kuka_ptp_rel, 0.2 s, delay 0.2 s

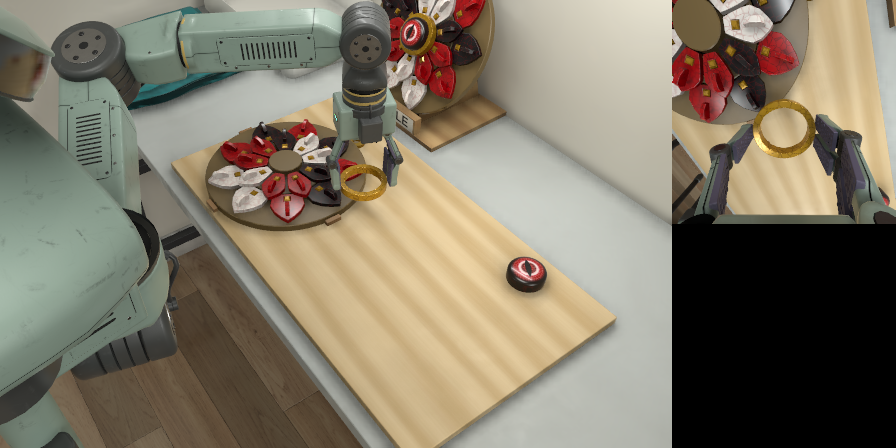R joints -65 106 81 108 72 93 -104, 681 63 96, 0 0 -100, 85 -53 0, 75. Torso joints 590. Base. Camera 95 -487 787, 49 51 -71, 71 -70 -2

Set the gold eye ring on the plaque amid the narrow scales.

PTP_REL {A1 -5.44, A2 -0.44, A3 0.39, A4 -2.13, A5 0.62, A6 0.41, A7 7.61}
GRIP(69.9)
